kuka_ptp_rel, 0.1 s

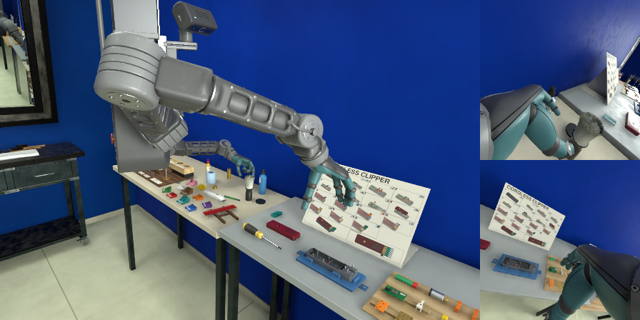R joints 37 126 -49 124 105 -33 8, 392 -509 1217, 0 0 -100, 100 0 0, 96, tips 15 -12 123, 21 106 124, 4 106 125, -13 107 122. L joints 17 40 -10 71 100 -64 -14, 557 328 982, -15 -77 -62, -98 18 1, 37, tips 15 -11 125, 15 -82 126, 6 -43 75, -10 -40 66. Torso joints 499. Base. Camera -79 -1050 1534, 38 88 -30, 92 -39 3

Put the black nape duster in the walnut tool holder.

R: PTP_REL {A1 0.02, A2 0.01, A3 -0.02, A4 -0.02, A5 0.03, A6 -0.02, A7 -0.05}
L: PTP_REL {A1 -0.21, A2 -0.12, A3 0.01, A4 -0.03, A5 -0.07, A6 0.28, A7 0.03}
L: GRIP(37.2)
